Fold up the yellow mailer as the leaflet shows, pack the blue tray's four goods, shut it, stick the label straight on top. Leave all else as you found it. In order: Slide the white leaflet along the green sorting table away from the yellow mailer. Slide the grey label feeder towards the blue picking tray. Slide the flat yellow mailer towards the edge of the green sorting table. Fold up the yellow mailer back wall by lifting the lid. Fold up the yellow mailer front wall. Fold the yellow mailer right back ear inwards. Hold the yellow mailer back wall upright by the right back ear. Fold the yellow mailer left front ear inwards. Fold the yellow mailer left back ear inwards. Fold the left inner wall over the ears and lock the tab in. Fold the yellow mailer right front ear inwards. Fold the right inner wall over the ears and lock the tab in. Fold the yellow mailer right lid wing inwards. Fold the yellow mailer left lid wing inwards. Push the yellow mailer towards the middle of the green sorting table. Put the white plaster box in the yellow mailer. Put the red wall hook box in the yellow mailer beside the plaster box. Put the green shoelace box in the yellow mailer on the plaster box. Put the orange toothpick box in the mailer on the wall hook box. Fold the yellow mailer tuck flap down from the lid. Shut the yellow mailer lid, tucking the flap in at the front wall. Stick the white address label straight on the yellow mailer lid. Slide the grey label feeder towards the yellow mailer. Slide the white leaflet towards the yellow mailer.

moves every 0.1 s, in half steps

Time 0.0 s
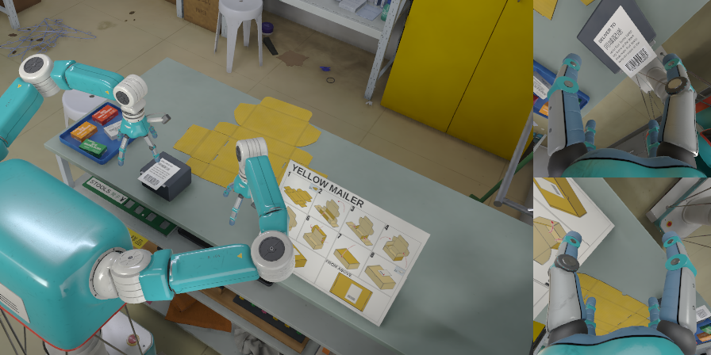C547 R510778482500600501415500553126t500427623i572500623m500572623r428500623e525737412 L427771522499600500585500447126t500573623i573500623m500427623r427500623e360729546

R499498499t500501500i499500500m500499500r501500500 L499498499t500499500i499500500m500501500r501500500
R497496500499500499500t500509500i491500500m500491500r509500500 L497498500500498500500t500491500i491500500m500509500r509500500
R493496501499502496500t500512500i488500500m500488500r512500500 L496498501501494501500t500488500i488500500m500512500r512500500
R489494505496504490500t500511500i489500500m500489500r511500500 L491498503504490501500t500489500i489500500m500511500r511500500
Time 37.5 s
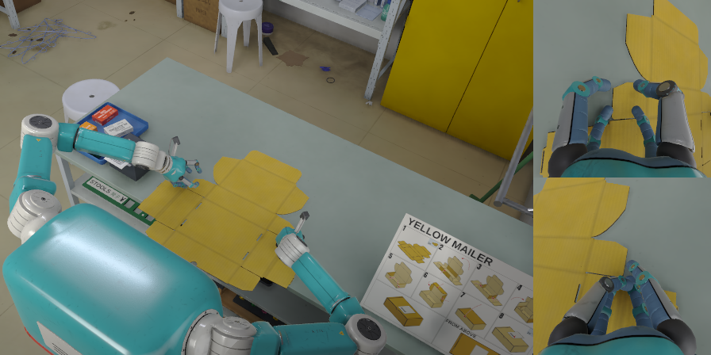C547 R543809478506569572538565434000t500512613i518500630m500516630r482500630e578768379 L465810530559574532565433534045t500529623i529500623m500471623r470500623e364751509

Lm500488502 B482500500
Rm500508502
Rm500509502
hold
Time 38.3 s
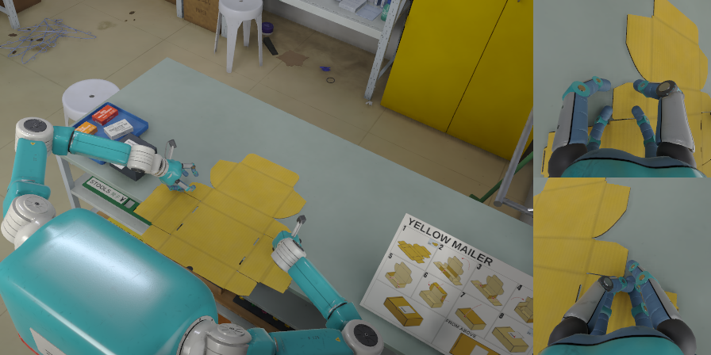C547 R542809476506569572538566434000t500512612i518500630m500517631r482500630e576768375 L463810528559574532566433535045t500529623i529500623m500470623r470500623e362751506

Rm500512501
Rt500505496m500510501
R500498500500500500500m500509501 L500498500
R500500497m500512501
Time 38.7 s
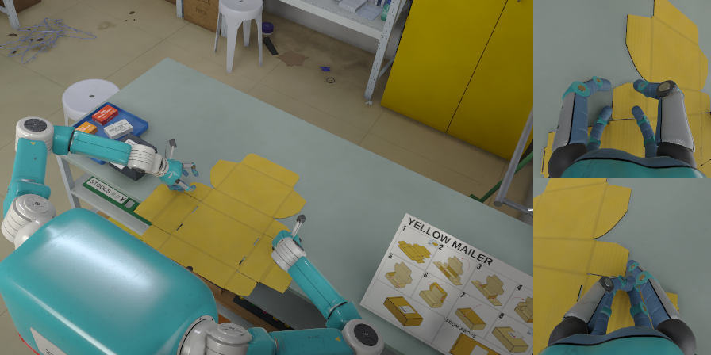C547 R541808476506569573538566435000t500512613i518500630m500519631r482500630e576768376 L464810528559574532566433535047t500529623i529500623m500469624r470500623e362751506

R497504491m500505501 L500500500
R496506487m500510501
R496506487m500506501
R496506490 Lm500492501
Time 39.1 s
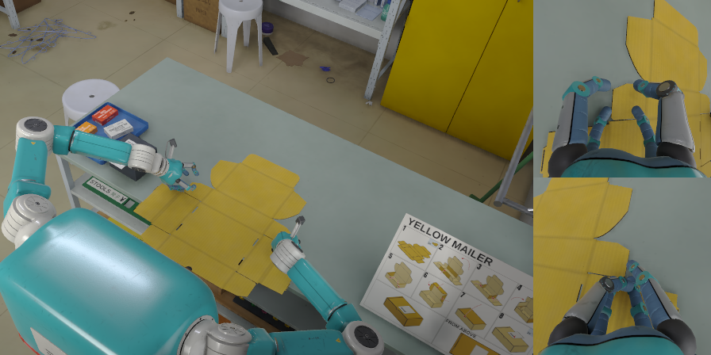C547 R541809475506568573538566435000t500512612i518500630m500518631r482500630e576768375 L464809528559574532566433535048t500529623i529500623m500468624r470500623e362751506

Lm500493501
Rt500504496m500508501
Rm500509501 Lm500494501
R499504496m500511501 Lt500503500i503500500m500491501r497500500
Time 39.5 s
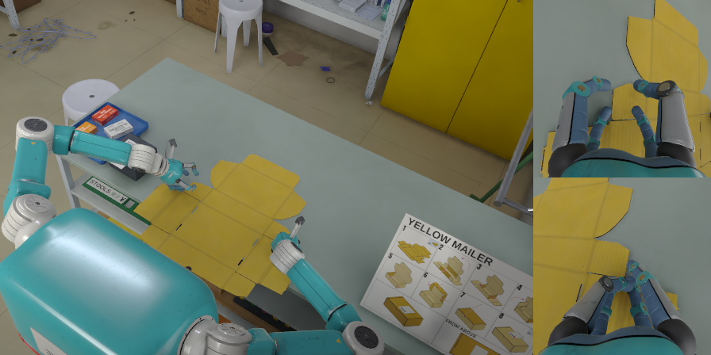C547 R541809475506568573538566435000t500512613i518500630m500518631r482500630e576768374 L464809528559574532566433535048t500529623i529500623m500468623r470500623e362751506

R506492497t500505496m500506500 L499488499t500512500i512500500m500482500r489500500
R513478499m500511501 L499470499t500519500i519500500m500470498r481500500
R525466506500496503500m500505499 L499460493497496503500t500516500i517500500m500470497r483500500
R531462512504488504500 L502464484493488504500t500510500m500485498
